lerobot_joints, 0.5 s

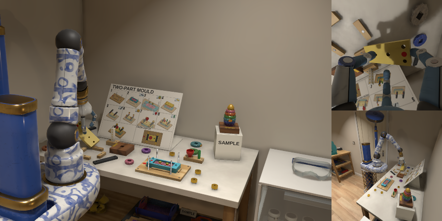R joints -18 14 9 123 -9 27 0, 455 187 104, 27 10 -96, 80 53 28, 72, tips 0 -36 146, 50 36 145, -30 17 145. Torso joints 533. Base. Camera -926 -797 708, 89 36 -29, 39 -92 4
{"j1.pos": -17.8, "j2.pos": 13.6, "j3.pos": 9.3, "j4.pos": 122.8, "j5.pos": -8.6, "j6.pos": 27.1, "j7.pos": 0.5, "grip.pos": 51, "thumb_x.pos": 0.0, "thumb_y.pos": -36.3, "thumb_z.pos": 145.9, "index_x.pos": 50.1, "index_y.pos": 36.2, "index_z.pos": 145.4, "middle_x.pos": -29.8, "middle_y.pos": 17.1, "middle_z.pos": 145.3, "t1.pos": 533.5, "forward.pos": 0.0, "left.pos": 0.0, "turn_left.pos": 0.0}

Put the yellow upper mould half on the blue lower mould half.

{"j1.pos": -32.9, "j2.pos": 21.7, "j3.pos": 2.6, "j4.pos": 115.9, "j5.pos": -26.5, "j6.pos": 36.1, "j7.pos": 18.1, "grip.pos": 40, "thumb_x.pos": 0.0, "thumb_y.pos": -36.5, "thumb_z.pos": 145.9, "index_x.pos": 29.6, "index_y.pos": 16.5, "index_z.pos": 144.9, "middle_x.pos": -30.1, "middle_y.pos": 17.3, "middle_z.pos": 145.4, "t1.pos": 533.2, "forward.pos": 0.0, "left.pos": -0.2, "turn_left.pos": 0.0}
